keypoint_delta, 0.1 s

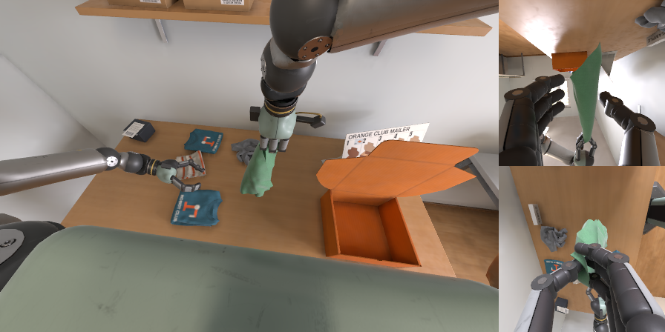R 63 350 299, 4 98 20, -12 20 -97, 0, tips 0 -4 144, 23 -1 145, 0 10 149, -23 -1 145. L -202 581 316, 92 38 -6, 12 -14 98, 49, tips 0 34 145, 23 -33 147, 0 -33 147, -23 -33 147. Base. Head 7 57. Camera 1631, 0 84 54, 100 0 0

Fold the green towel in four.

R500500500t500508496i500500500m500488495r500500500 L500500500501499504499501496t500500500i500500500m500500500r500500500 B500500500 E500500
